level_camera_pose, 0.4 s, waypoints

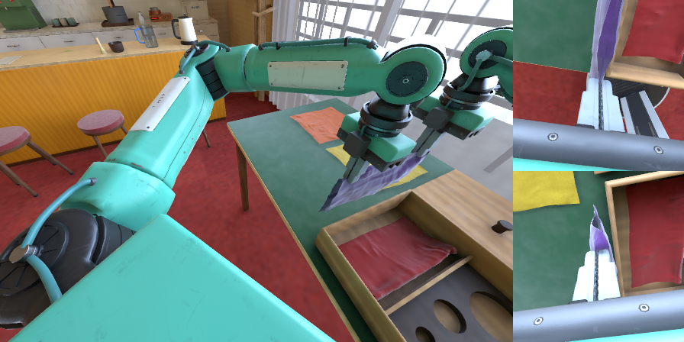R 400 292 353, 1 100 0, 40 0 -92, 2. L 203 294 269, 0 100 0, 39 0 -92, 2. Base. Camera 533, 0 72 70, 100 0 0
R600573338501600500540500408002 L551573317500600500539500408002 B500500500

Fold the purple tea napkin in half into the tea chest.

R602573334501600500540499408000 L553573313500600500540500408000
